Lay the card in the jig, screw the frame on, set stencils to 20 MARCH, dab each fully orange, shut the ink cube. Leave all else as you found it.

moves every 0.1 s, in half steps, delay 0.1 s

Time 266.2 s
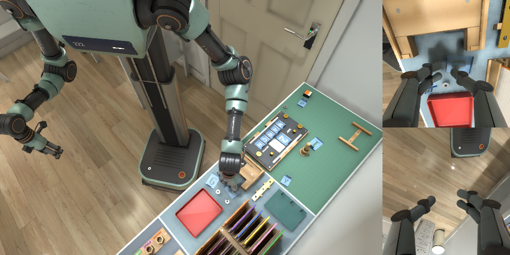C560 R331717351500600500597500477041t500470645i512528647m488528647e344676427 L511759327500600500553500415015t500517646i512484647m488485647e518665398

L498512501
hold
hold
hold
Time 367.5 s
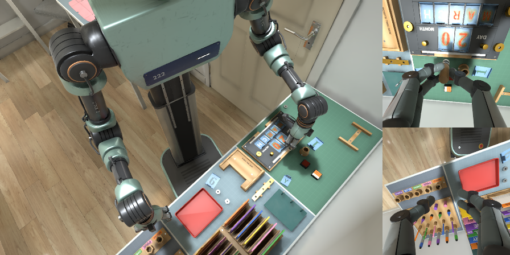C560 R445717282500600500589500545043t500469646i512530647m488530647e406676349 L575738364498600493575506566004t500512645i512489645m488491646e546667444

L417508559
L427516553
L452534534
L479546514
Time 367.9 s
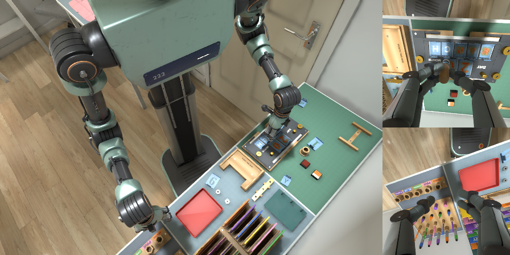C560 R445717282500600500589500545043t500469646i512530647m488530647e406676349 L559741376498600493575506566004t500512645i512489645m488491646e532665453

L497540503501500502500
L502526499
L500512500
L499504504t500485493i500513495
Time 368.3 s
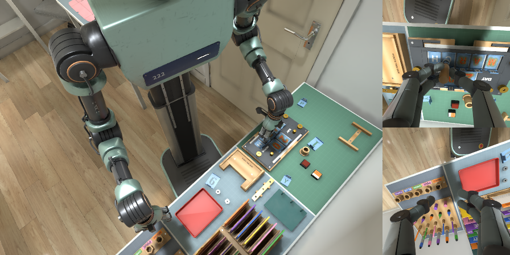C560 R445717282500600500589500545043t500469646i512530647m488530647e406676349 L558748376498600493575507566004t500512645i512489645m488491646e530666451

L498496505
L499490504
L507490508
L511494513
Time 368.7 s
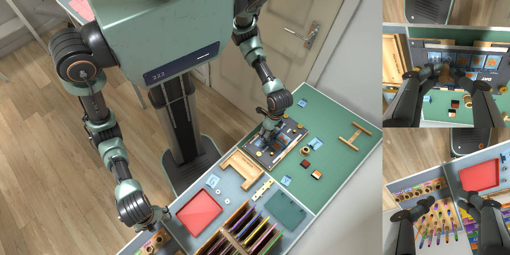C560 R445717282500600500589500545043t500469646i512530647m488530647e406676349 L558747377498600493575506566004t500511645i512488646m488491646e532666452

L506504511
L501512504
L498510501
hold
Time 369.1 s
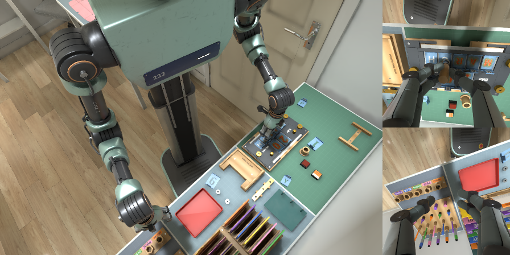C560 R445717282500600500589500545043t500469646i512530647m488530647e406676349 L559748378497600493575507566004t500511644i512488646m488491646e533665453

hold
L501502502
L501496502
L499490504
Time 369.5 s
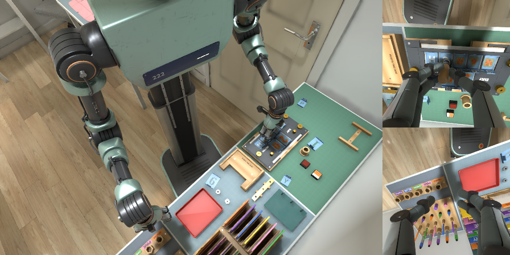C560 R445717282500600500589500545043t500469646i512530647m488530647e406676349 L559748378498600493575506566004t500511644i512488646m488491646e533665453

L493490509
L488496513
L491506510
L495512504
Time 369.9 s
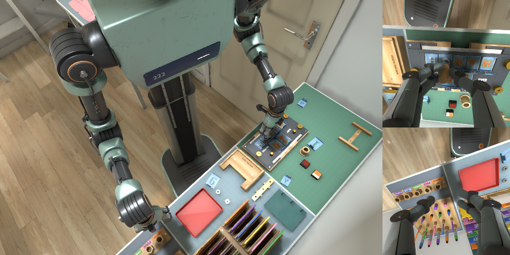C560 R445717282500600500589500545043t500469646i512530647m488530647e406676349 L557747380498600493575506566004t500511644i512488646m488491646e532664455

L498508501
hold
L501504502
hold
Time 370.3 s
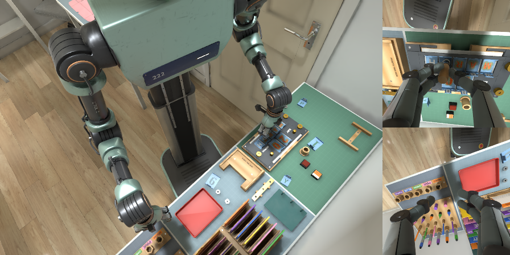C560 R445717282501600500589500545043t500469646i512530647m488530647e406676349 L557748380498600493575506566004t500511644i512488646m488491646e531664454

hold
hold
L499496503
L498490501
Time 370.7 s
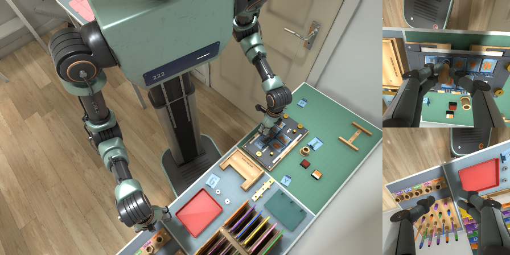C560 R445717282501600500589500545043t500469646i512530647m488530647e406676349 L557748380498600493575506566004t500511644i512488646m488491646e532664455

L494490494
L488496491
L489506493
L493512498
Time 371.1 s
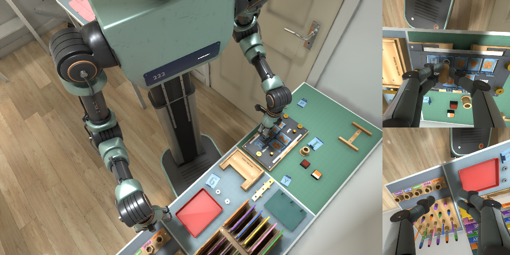C560 R445717282500600500589500545043t500469646i512530647m488530647e406676349 L556747379497600493575507566004t500511644i512488646m488491646e529665453

L498508501
hold
hold
hold
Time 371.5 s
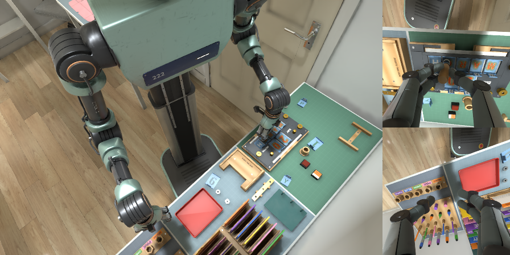C560 R445717282501600500589499545043t500469646i512530647m488530647e406676349 L556748378498600493575506566004t500511644i512488646m488491646e529665453

L499504503
hold
hold
hold
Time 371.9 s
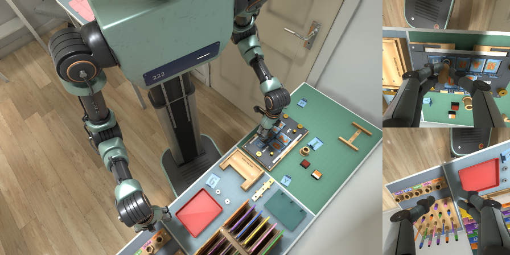C560 R445717282501600500589499545043t500469646i512530647m488530647e406676349 L556748378498600493575506566004t500511644i512488646m488491646e529665453

hold
hold
hold
hold
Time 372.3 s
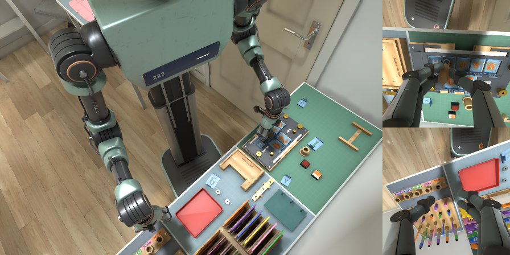C560 R445717282501600500589500545043t500469646i512530647m488530647e406676349 L556748378498600493575506566004t500511644i512488646m488491646e529665453

L499496503
L503484501
L514458491
L531440479
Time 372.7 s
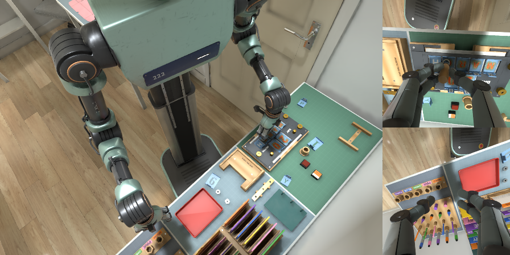C560 R445717282500600500589500545043t500469646i512530647m488530647e406676349 L556745378497600493575506566004t500511644i512488646m488491646e531665454

L558456459
L580482443
L590496435
L590498435
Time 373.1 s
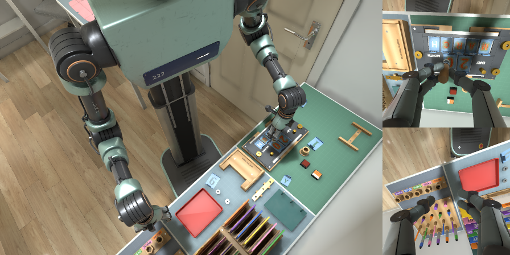C560 R445717282500600500589500545043t500469646i512530647m488530647e406676349 L570738368497600493575506566004t500511644i512488646m488491646e546667444

L586498438
L585500439
L583510441
L571522448
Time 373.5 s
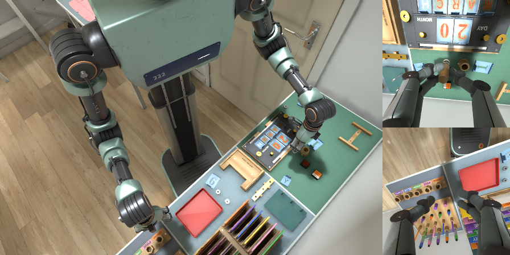C560 R445717282500600500589500545043t500469646i512530647m488530647e406676349 L589739354497600493575507566004t500511644i512488646m488491646e557670427

L543538466
L515550488
L500540500
L497520503
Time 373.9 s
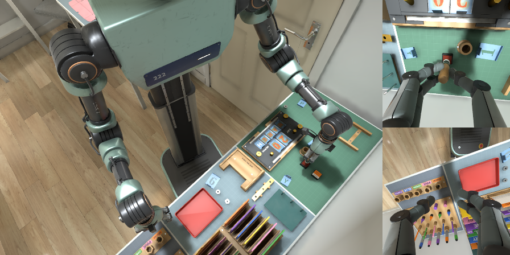C560 R445717282500600500589500545043t500469646i512530647m488530647e406676349 L597748348497600494575507566004t500511644i512488646m488491646e557671417

L497508503
hold
hold
hold
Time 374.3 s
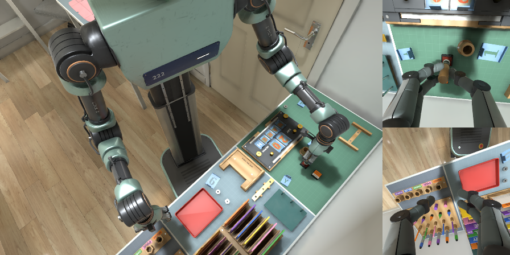C560 R445717282501600500589500545043t500469646i512530647m488530647e406676349 L597749348498600493575506566004t500511644i512488646m488491646e557671417

L499496504498500501500
L496484508499500503500
L487456511
L470434517
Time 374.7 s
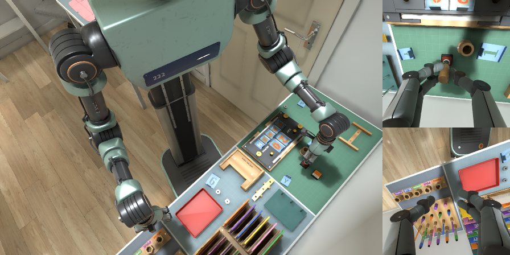C560 R445717282500600500589500545043t500469646i512530647m488530647e406676349 L597747349496600492575508566004t500511644i512488646m488491646e558670420

L440448534
L413476547
L402494553
L401498551
